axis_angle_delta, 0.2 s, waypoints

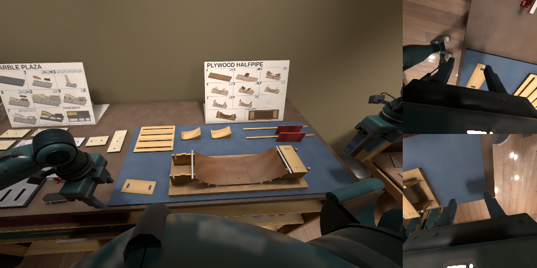R 266 -593 1009, 0 1 -100, -20 -98 -1, 60. L 370 211 941, -1 0 -100, 98 -21 0, 66. Base. Head -15 45. Camera 108 -21 1379, 68 -19 -71, -26 -96 0

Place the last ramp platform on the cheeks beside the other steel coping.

right position: -0.7 -3.0 0.3; rotation: -0.91 0.36 -0.22 0.7
left position: 1.5 -5.4 -1.6; rotation: -0.05 -0.02 -1.00 5.6
base: 0.0 0.0 0.0
